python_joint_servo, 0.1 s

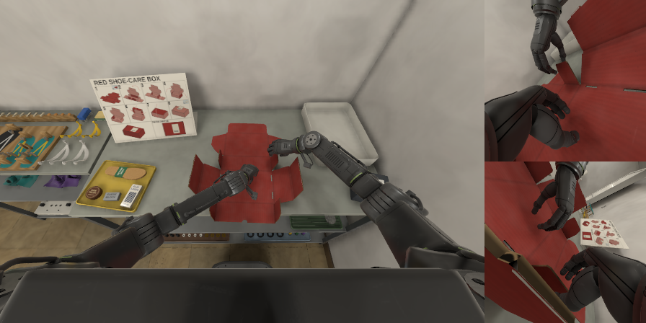R joints 40 30 -51 63 90 -45 -91, 594 -156 71, 37 6 -93, 9 99 10, 30, tips 13 18 104, 18 61 105, 4 61 105, -10 61 103, -23 63 92. L joints 25 13 -61 82 1 -43 37, 493 -44 30, 16 -8 -98, -85 50 -17, 30, tips 13 -18 105, 18 -61 105, 3 -60 106, -10 -61 102, -23 -63 92. Torso joints 854. Base. Head 0 56. Camera 126 -1 712, 56 0 -83, 0 -100 0
right.servo_j([0.691, 0.531, -0.891, 1.092, 1.575, -0.793, -1.581])
right.gripper.move(0.030)
right.move_thumb(0.013, 0.018, 0.104)
right.move_index(0.018, 0.061, 0.105)
right.move_middle(0.004, 0.061, 0.105)
right.move_ring(-0.010, 0.061, 0.103)
right.move_little(-0.023, 0.063, 0.092)
left.servo_j([0.436, 0.235, -1.072, 1.433, 0.020, -0.750, 0.652])
left.gripper.move(0.030)
left.move_thumb(0.013, -0.018, 0.105)
left.move_index(0.018, -0.061, 0.105)
left.move_middle(0.003, -0.060, 0.106)
left.move_ring(-0.010, -0.061, 0.102)
left.move_little(-0.023, -0.063, 0.092)
torso.move(0.854)
base.move(0.000, 0.000, 0.000)
head.move(-0.001, 0.977)

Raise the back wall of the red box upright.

right.servo_j([0.687, 0.514, -0.888, 1.057, 1.582, -0.789, -1.623])
right.move_ring(-0.011, 0.061, 0.102)
right.move_little(-0.023, 0.062, 0.092)
left.move_middle(0.004, -0.060, 0.106)
left.move_little(-0.023, -0.063, 0.091)
head.move(0.002, 0.976)
